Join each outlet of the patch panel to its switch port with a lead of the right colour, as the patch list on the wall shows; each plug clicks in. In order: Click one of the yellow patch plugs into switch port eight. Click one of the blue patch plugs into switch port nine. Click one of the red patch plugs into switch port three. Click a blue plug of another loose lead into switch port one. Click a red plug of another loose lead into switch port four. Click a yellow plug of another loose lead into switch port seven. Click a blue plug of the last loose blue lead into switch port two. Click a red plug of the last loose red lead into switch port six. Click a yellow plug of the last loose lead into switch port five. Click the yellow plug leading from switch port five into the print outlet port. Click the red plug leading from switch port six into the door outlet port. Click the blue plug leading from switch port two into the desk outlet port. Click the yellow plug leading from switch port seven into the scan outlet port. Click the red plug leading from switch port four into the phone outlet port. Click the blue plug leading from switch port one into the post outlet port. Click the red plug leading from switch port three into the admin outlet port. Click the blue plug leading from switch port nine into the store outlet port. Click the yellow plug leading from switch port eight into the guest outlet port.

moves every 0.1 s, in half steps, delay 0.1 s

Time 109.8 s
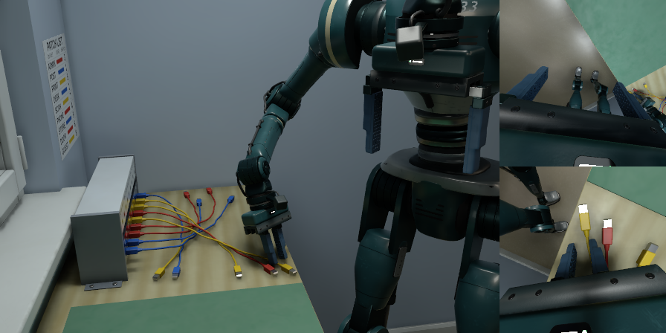C519 R511649515522594475427499432023e521574596 L547548393500600500427500569110e622505396

R522454461
R523464464
R518476472
R510488484
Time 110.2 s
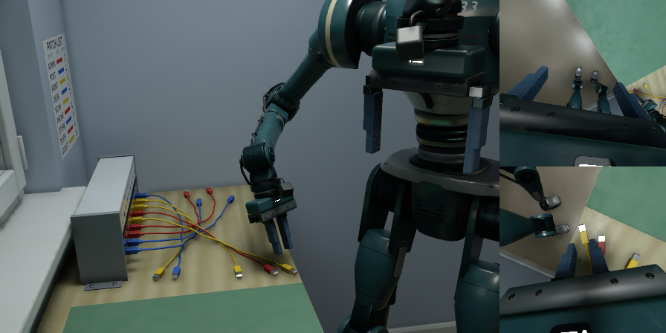C519 R514640509522594475427499432023e520576594 L547548392500600500427500569110e622505396

hold
hold
hold
R499526502498502499500
R499552502
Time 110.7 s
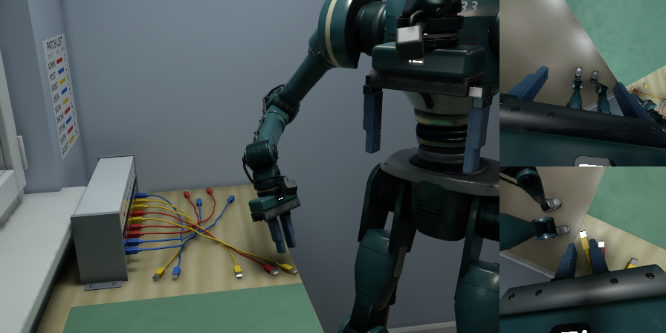C519 R515638506522594475427499431023e520577592 L547548393500600500427500569110e622505396

R500556500
R500544500
R500528500
R500514500
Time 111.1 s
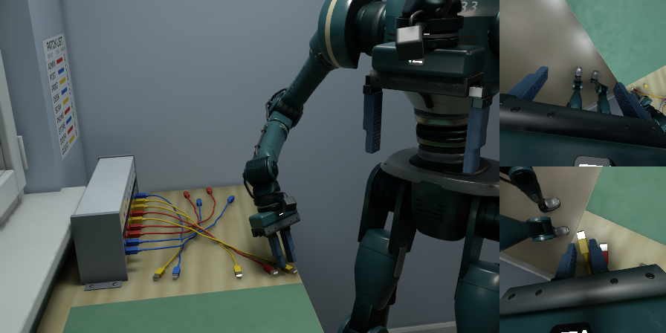C519 R515649506523594474427499432023e522580591 L547548392500600500427500569110e622505396

hold
R500502500
R500500500500500500477
R500500500
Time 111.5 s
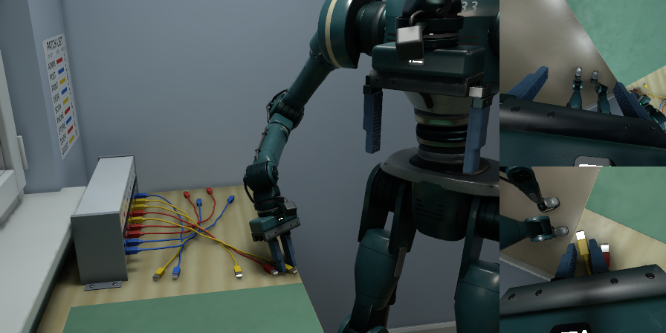C519 R515651506522594474427499432023e523580590 L547548392500600500427500569110e622505396

hold
hold
hold
hold
R497480501500514500500
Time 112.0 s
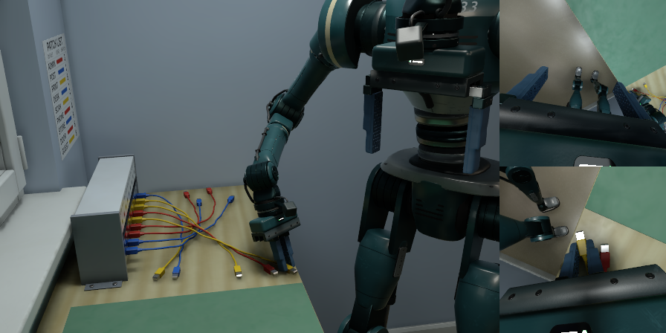C519 R515651506522594474427499432014e523580590 L547548392500600500427500569110e622505396

R495460502502526501500
R483456507502532501500e514490522
R467464510500536500500
R455474514500538500500
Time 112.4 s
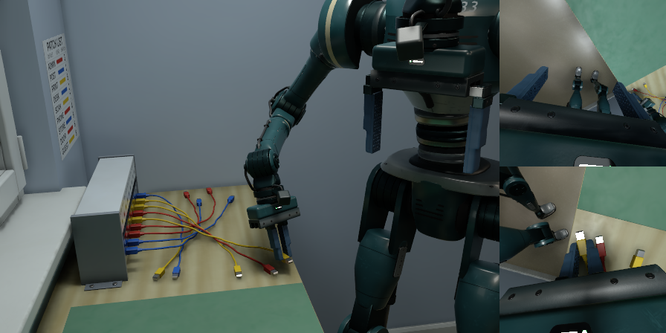C519 R512643507517594471415499447014e524579594 L547548392500600500427500569110e622505396

R448480516500538500500
R445480517500538500500
R445480517500538500500
R445482517500538500500
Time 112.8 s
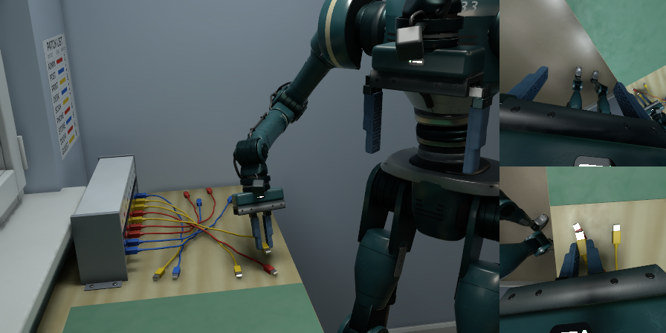C519 R501638511508594467404499474014e526576597 L547549392500600500427500569110e622505396

R443482516500538500500
R445482519500538500500
R445482519500538500500
R445482519500538500500e510510497
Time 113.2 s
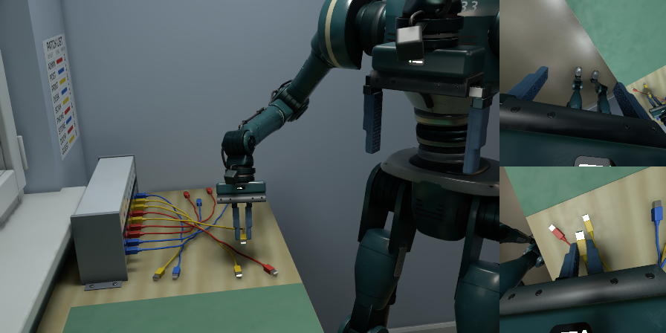C519 R490634514499594465400499502014e527575599 L547549392500600500427500569110e622505396

R445482519502538501500
R445482519502538501500
R445482517500538500500
R445482519500538500500
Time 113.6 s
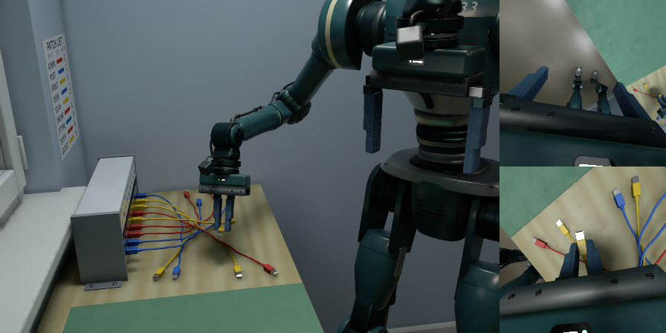C519 R478630518489594467405500530014e528577598 L547548392500600500427500569110e622505396

R445480519499540502500
R447480519499538502500
R447482519500538500500
R445482519500538500500
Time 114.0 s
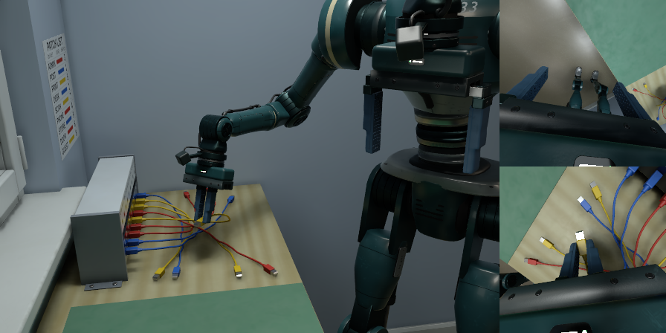C519 R466626522480594471417499556014e527579595 L547548392500600500427500569110e622505396

R445482519502538501500
R447482519502538501500
R447480519500538500500
R447480519500538500500
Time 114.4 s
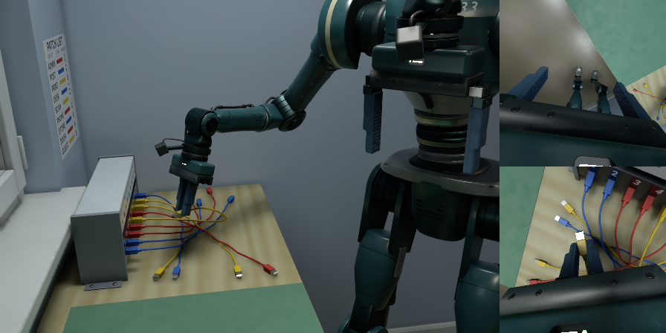C519 R454622527472594478437500578014e524580591 L547548392500600500427500569110e622505396

R446482521500538500500
R446482521500538500500
R447484519500538500500
R449492518502536501500
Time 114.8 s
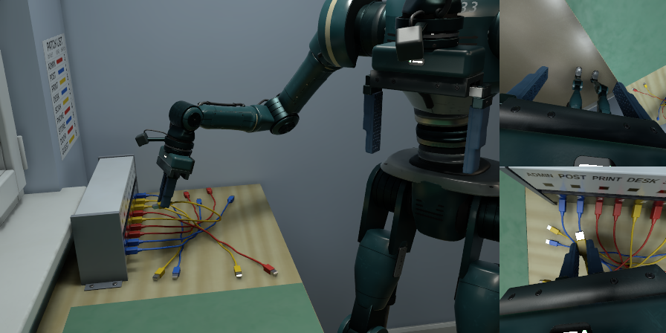C519 R442618531468594486461500592014e519581586 L547548393500600500427500569110e622505396

R452502517501534503500
R463510515499528502500
R474512512500520500500
R485506505500512500500
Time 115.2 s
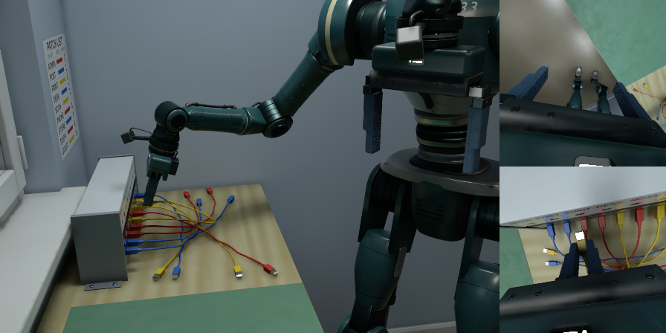C519 R433618535465594494484500599014e514581580 L547548392500600500427500569110e622505396

R496502501
hold
hold
R492500499
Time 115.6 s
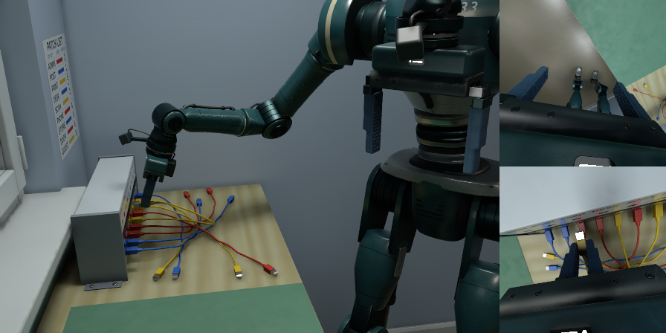C519 R432619535465594495488500599014e513582579 L547548392500600500427500569110e622505396

R484502497
R482502496
R484502497
R484500498
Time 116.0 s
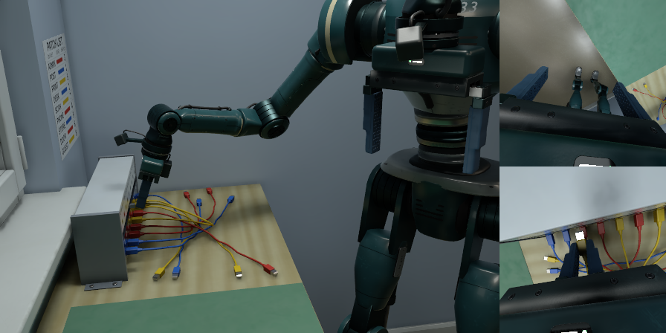C519 R429619535465594495487500599014e511581577 L547549392500600500427500569110e622505396

R482500498
R480500497
R478500496
R476500496
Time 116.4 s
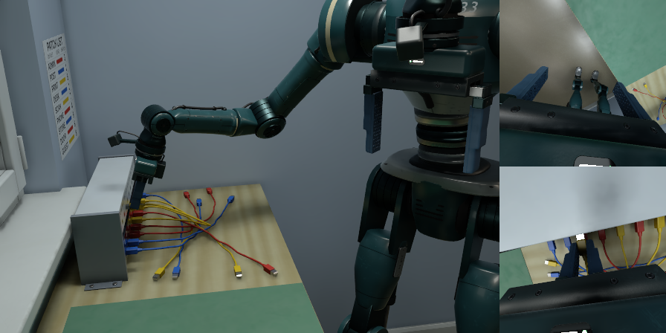C519 R426619534466594495488500599014e509580575 L547548393500600500427500569110e622505396

R476500496
R476500496
hold
hold
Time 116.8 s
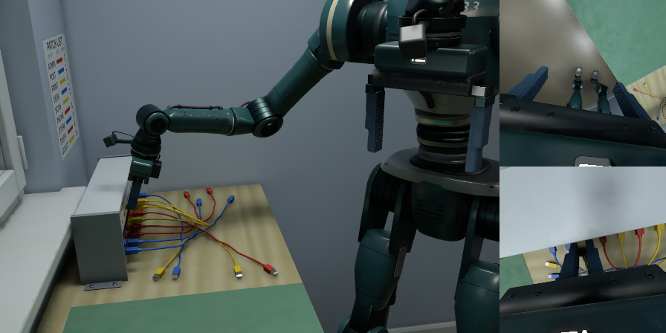C519 R424619534467594496488500599014e507579573 L548548393499600500427500569110e622505396

R486500497
R494500498
R503500499
R504500499
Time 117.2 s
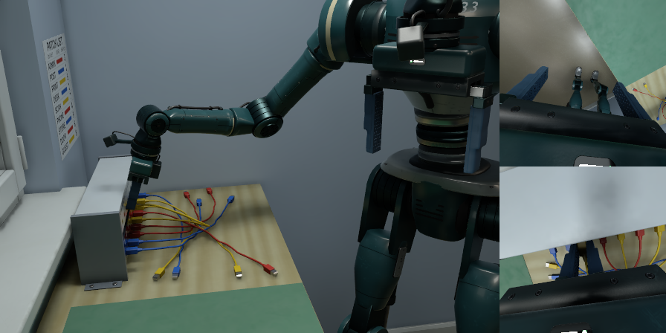C519 R424619534466594496488500599014e507579574 L547548393500600500427500569110e622505396

hold
hold
R504500499501500498510
hold
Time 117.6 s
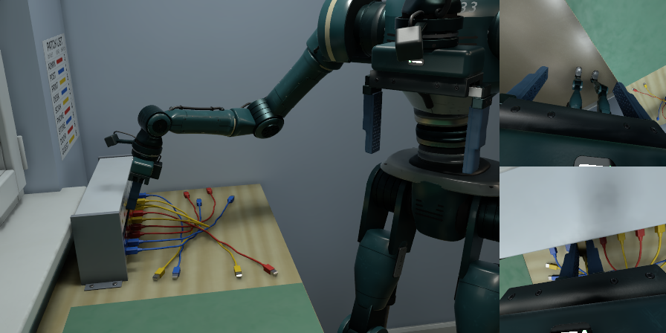C519 R424619534465593495488500599014e508580574 L547548392500600500427500569110e622505396

hold
hold
R509488499498496499500
R524466498498492499500
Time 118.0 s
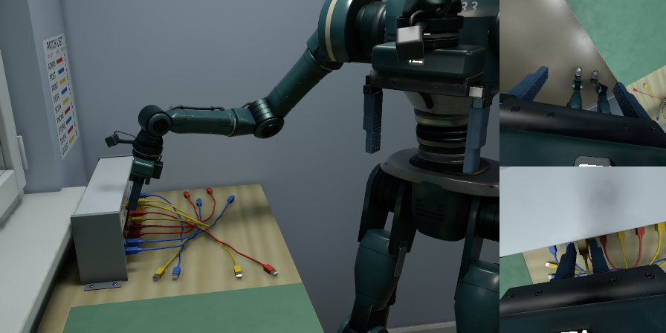C519 R425619534465594495487500599024e508580574 L547548392500600500427500569110e622505396

R538460494500482500500
R549474488500472500500
R555490483500464500500
R555494481500462500500
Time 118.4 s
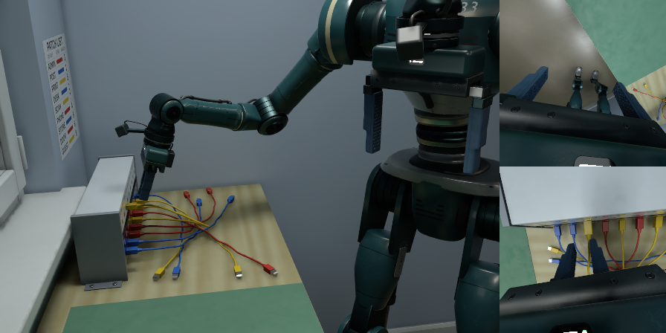C519 R433613532466594490471500596024e511579580 L547548392500600500427500569110e622505396

R554496479500462500500
R553498481500462500500
R553502481500462500500
R553506481498462499500
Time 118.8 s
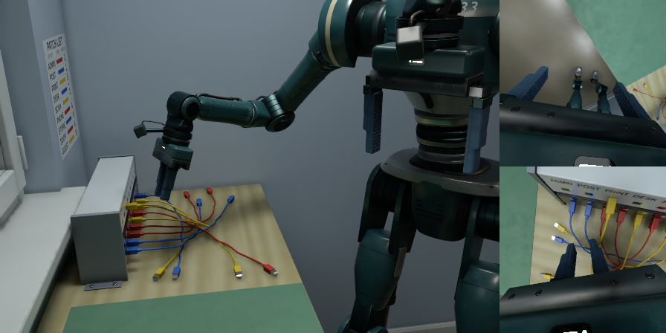C519 R445612528470594481445500584024e516579586 L547549392500600500427500569110e622505396

R553512481498462499500
R553516481500462500500
R552522480501462498500
R552524480501460498500
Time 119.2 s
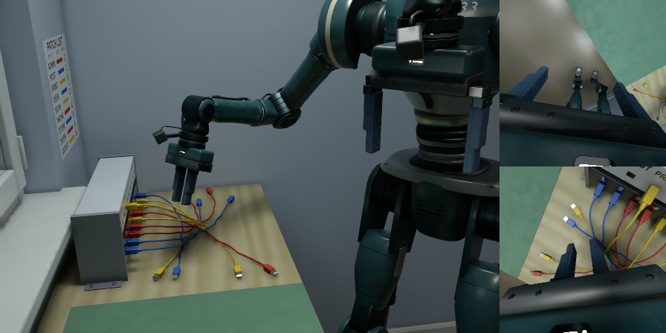C519 R455614524476593474426500567024e521579591 L547548393500600500427500569110e622505396

R552524480500460500500
R552524480500462500500
R551524482500462500500
R551524482500462500500
